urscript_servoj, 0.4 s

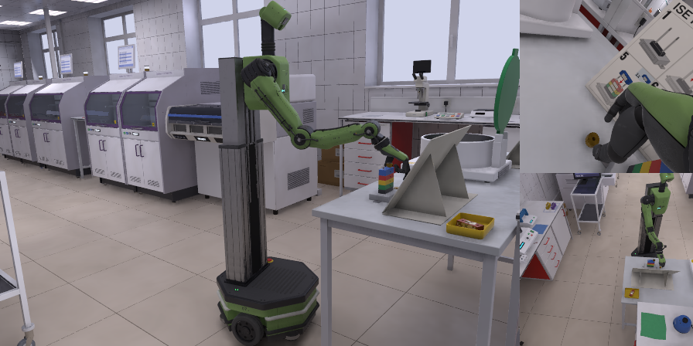R joints 31 -5 72 -67 -7, 656 -104 58, 0 0 -100, 99 14 0, 26, tips 15 18 124, 15 75 125, 7 44 74, -10 40 66. Torso joints 745. Base. Camera 925 -1802 456, -45 87 -22, 89 46 -4
servoj([0.5484, -0.0819, 1.2587, -1.1615, -0.1193])
rq_move(186)
set_thumb([0.015, 0.018, 0.124])
set_index([0.015, 0.075, 0.125])
set_middle([0.007, 0.044, 0.074])
set_ring([-0.010, 0.040, 0.066])
set_torso([0.745])
set_base([0.000, 0.000, 0.0000])

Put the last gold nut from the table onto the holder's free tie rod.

servoj([0.5430, -0.0794, 1.2053, -1.1024, -0.1191])
rq_move(185)
set_thumb([0.016, 0.018, 0.124])
set_base([0.000, 0.000, 0.0001])
